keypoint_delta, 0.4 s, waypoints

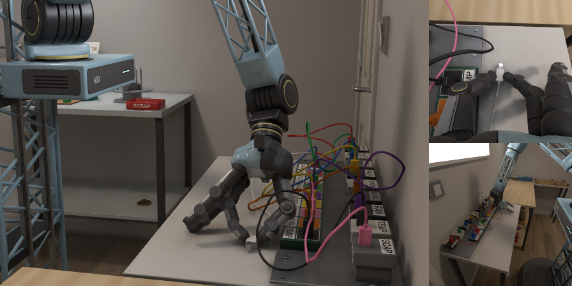R 68 370 919, -16 78 -61, -97 -1 25, 12, tips 0 -21 176, 30 108 170, 0 15 178, -30 117 163. Base. Camera 394, 0 22 97, 100 0 0

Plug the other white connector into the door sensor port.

R460472505491504508514505502t500509497i500499500m500487495r500491506 B500500500
